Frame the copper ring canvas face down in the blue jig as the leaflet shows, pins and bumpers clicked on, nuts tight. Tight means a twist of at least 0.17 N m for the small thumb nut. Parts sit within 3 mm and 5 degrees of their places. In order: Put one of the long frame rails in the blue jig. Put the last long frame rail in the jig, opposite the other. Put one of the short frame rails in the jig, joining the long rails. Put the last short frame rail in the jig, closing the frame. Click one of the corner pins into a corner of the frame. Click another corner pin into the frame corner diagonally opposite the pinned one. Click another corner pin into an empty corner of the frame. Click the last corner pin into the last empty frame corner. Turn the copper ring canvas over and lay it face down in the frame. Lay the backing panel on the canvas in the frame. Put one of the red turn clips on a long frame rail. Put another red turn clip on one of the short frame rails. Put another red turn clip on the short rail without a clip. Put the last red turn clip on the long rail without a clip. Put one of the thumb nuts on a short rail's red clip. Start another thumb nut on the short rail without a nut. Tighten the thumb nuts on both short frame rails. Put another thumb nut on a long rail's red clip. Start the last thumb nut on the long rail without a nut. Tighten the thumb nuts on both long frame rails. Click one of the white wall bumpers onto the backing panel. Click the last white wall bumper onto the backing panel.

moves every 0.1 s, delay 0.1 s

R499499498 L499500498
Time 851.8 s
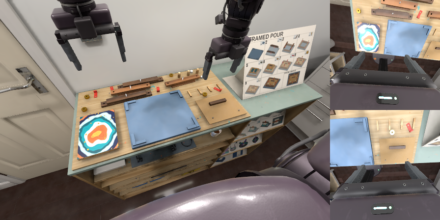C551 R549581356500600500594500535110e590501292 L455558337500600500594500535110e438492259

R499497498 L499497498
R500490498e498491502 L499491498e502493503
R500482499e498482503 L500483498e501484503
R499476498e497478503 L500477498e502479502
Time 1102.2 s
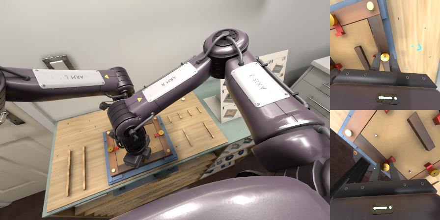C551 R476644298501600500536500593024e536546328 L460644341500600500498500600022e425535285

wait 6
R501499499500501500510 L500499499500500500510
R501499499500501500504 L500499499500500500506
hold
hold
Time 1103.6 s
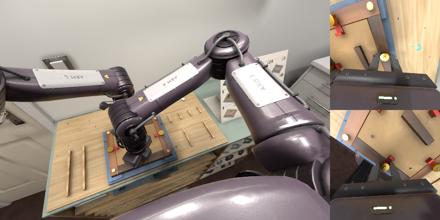C551 R476644298500600500543500591027e536546328 L460644341500600500498500600028e425535285

R500499499500478500472
R500499499501489500500
hold
hold
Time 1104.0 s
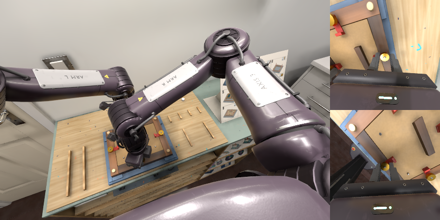C551 R476644298500600500520500598023e536545327 L460644341500600500498500600028e425535285

R500500499500503500500
R500500499500510500500
R500500499500512500500
hold
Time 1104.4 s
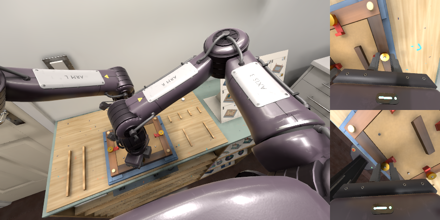C551 R476644298500600500525500597023e536546328 L460644341500600500498500600028e425535285

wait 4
R500501499
hold
hold
R500501499500507500500 L500500499
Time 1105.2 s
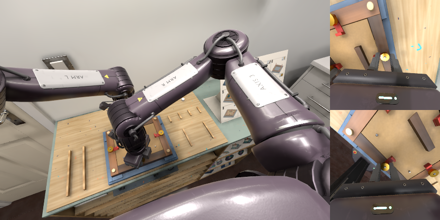C551 R476644298501600500530500595023e536546328 L460644341500600500498500600028e425535285

R500501499500512500500e500501500
R500501499500509500500
hold
hold
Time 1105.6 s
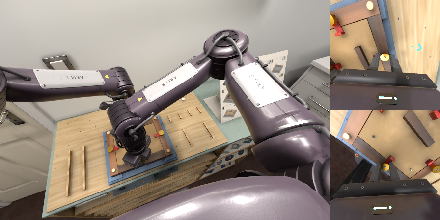C551 R476644298501600500540500592023e536546328 L460644341500600500498500600028e425535285

R501500499500501500510
R501500499500501500505
hold
hold
hold
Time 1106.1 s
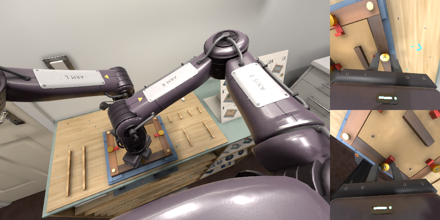C551 R476644298501600500541500591033e536546328 L460644341500600500498500600028e425535285

hold
hold
hold
R500487499e501488499 L500486498
R501474502e503473497 L498473497
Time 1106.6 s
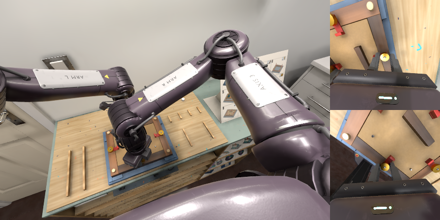C551 R476644298501600500541500591028e536546328 L460644341500600500498500600028e425535285

R508473513500502500500e516474499 L486472491
R515480525500505500500e528484501 L472479483
R521489540500507500500 L459489478
R526496549500508500500 L450497474e456499477
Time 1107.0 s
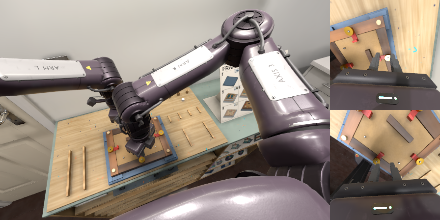C551 R481634307500600500545500589028e543536328 L451633336500600501498499600028e418527281

R528499552500508500500 L447499472e452506473
R528499552501508500500 L446500471e454509469
R529499551501509500500 L446500470e457512466
R529499551500509500500 L447499470e463510465
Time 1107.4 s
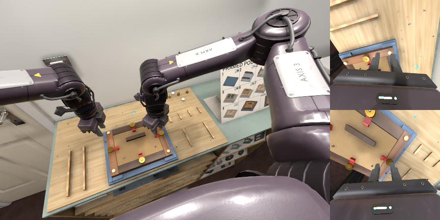C551 R493633330500600500556500583028e560536327 L428633324500600500498500600028e398528267

R529499551500509500500 L448499471e469508464
R529499552501509500500 L450499473e473510464
R529500552501509499500 L459500478e481509472
R529499552501508500500 L470500483
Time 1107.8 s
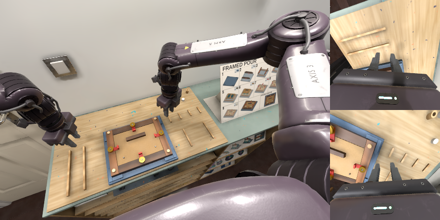C551 R506633354500600500567500574028e569536326 L406633312500600501498500600028e382532250

R529499552501508500500 L485499491
R530500552500509500500 L496499497
R529500551500509500500
R527501549501508500500
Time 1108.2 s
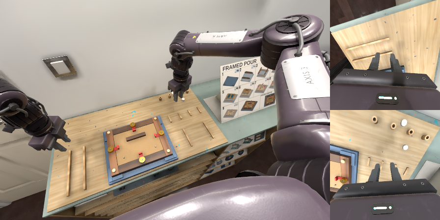C551 R519633377500600499576501565028e568538326 L399633309500600500498500600028e379533244

R521508537501506500500
R514515524501504500500
R507520511 L501499498
R503521503
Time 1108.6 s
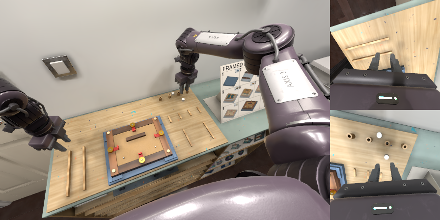C551 R527638392500600500581501558028e561543328 L400633309500600500498500600028e379533244

R500513499
R500504498
hold
R501499498500501500500
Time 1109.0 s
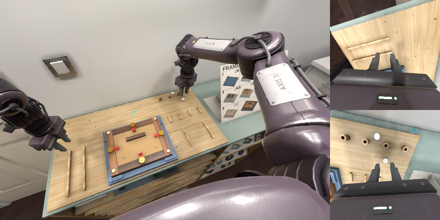C551 R527643392500600500581500558028e559547329 L400633309500600500498500600028e379533244

hold
hold
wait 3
R501498497
hold
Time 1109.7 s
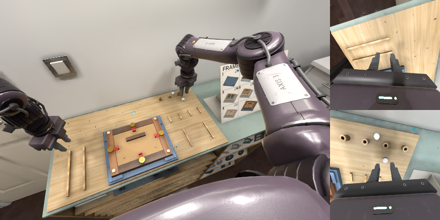C551 R527643392500600500582500558028e559547329 L400633309500600500498500600028e379533244

hold
hold
R501509499
R501518499
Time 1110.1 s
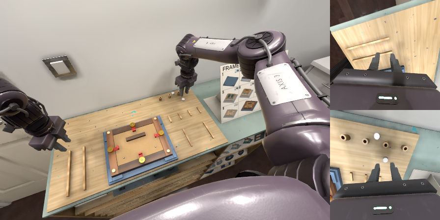C551 R527643392500600500582500558028e559547329 L400633309500600500498500600028e379533244

R501520499
R500518499
R500517498
R501514498
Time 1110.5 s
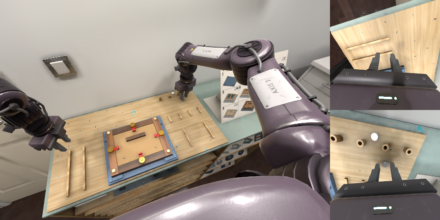C551 R527652393500600500582500558028e557552329 L400633309500600500498500600028e379533244

R501507498
hold
hold
R501499498500500500472
hold
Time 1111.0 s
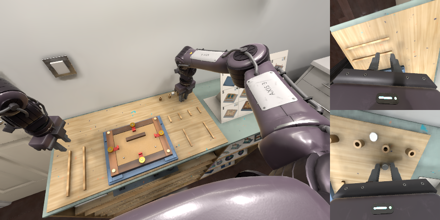C551 R527655393500600500582500558028e556555329 L400633309500600500498500600028e379533244

hold
hold
hold
hold
hold
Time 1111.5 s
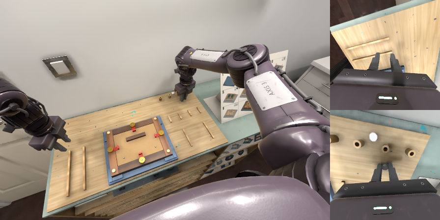C551 R527655393500600500582500558017e556555329 L400633309500600500498500600028e379533244

hold
R501486498
R501473498
R500465496
R499464493
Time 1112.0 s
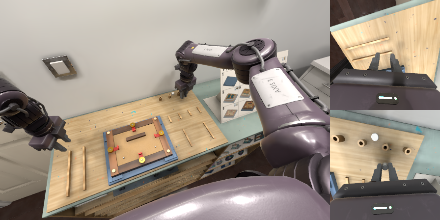C551 R527648392500600500582500558017e558551329 L400633309500600500498500600028e379533244

R495467486
R490472476
R484482463
R478492452
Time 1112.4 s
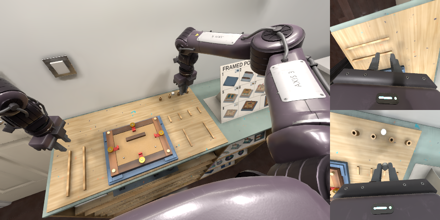C551 R523634385500600500582500558017e565543327 L400633309500600500498500600028e379533244

R476498447
R475499446e506492497
R474500446e498491499
R474500446e495497501
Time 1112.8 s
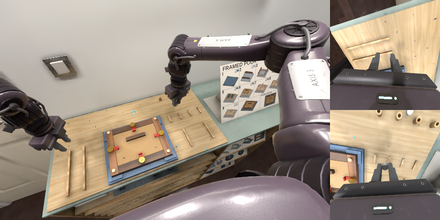C551 R512634363500600501582500558017e572540325 L400633309500600500498500600028e379533244

R475500446e493500502
R475500446
R475500446
R476500447
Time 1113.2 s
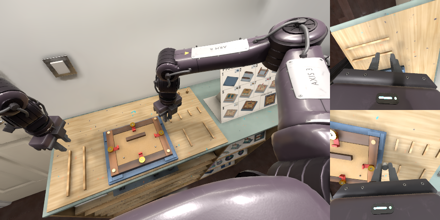C551 R501634339500600500582500558017e570539326 L400633309500600500498500600028e379533244

R476499448e473494504
R477500450e469489503
R483503463e474496502
R490507476e482503502
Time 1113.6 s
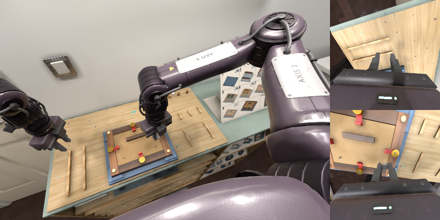C551 R491634318500600500582500558017e560537328 L400633309500600500498500600028e379533245

R496505488
hold
hold
hold
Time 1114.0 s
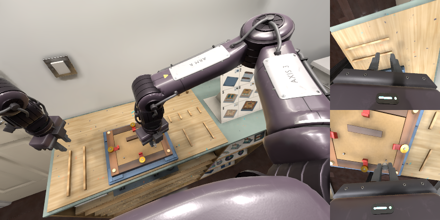C551 R489636313500600500582500558017e555538328 L400633309500600500498500600028e379533245

hold
hold
R501500500
R501500501
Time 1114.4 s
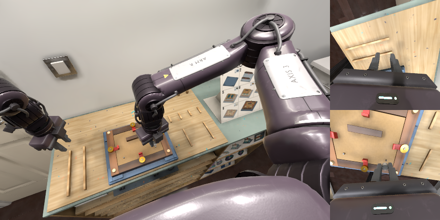C551 R489636313500600500582500558017e555538328 L400633309500600500498500600028e379533245

hold
L501499499
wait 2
R502507500
R502514500
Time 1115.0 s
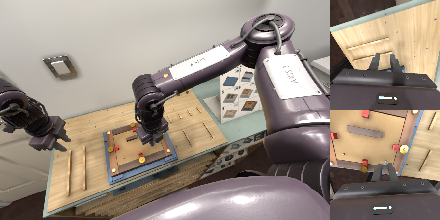C551 R489636314500600500582500558017e555538328 L400633309500600500498500600028e379533244

R502516500
R502515500
R502513500
R502509499
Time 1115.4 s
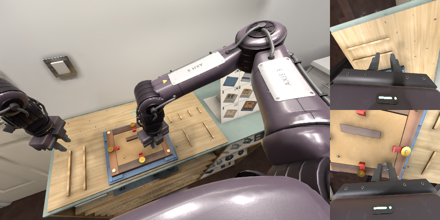C551 R489643314500600500582500558017e554542329 L400633309500600500498500600028e379533244

R501504499
hold
hold
R501506500
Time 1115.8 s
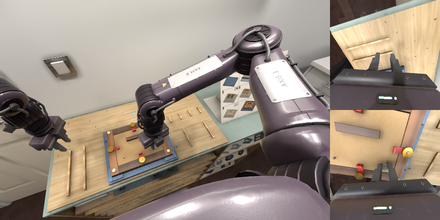C551 R489645314500600500582500558017e554544329 L400633309500600500498500600028e379533245

R501511500
R501511499
R501508499
R501500499
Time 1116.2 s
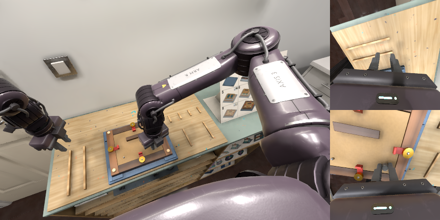C551 R489647315500600500582500558018e553545330 L399633310500600500498500600028e379533245

R501493499
R501492499
hold
hold
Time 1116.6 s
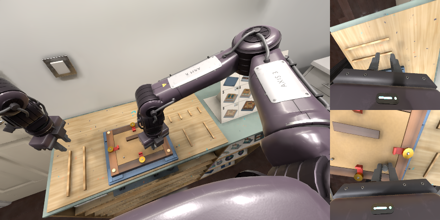C551 R489646314501600500582500558018e554544329 L400633309500600500498500600028e379533244

hold
R501497499
hold
R501499499
R501501499500500501510
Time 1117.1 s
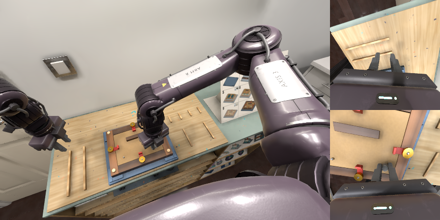C551 R489645314501600500582500558018e554544329 L400633309500600500498500600028e379533244

R501501499
hold
hold
hold
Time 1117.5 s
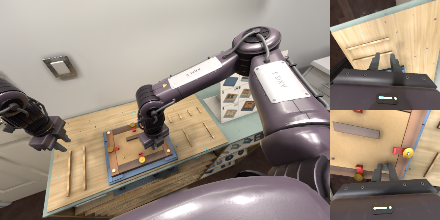C551 R489646314500600500582500558024e554545329 L400633309500600500498500600028e379533244

hold
hold
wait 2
R501486499e502491499
R502474502e504482497
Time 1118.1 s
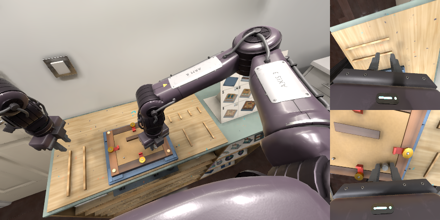C551 R489645314500600500582500558028e554545329 L400633309500600500498500600028e379533244

R505473514501498501500
R509480528502497502500
R512489543503497503500
R515496554503496503500
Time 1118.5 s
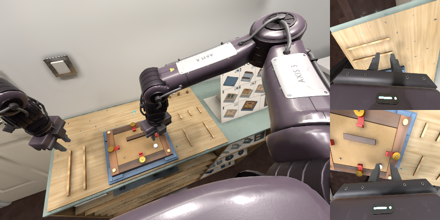C551 R491635324497600502580501560028e560537328 L400633309500600500498500600028e379533245

R516499557503495503500e518498496
R515499557504495503500
R515499557504495503500
R515499556504495504500
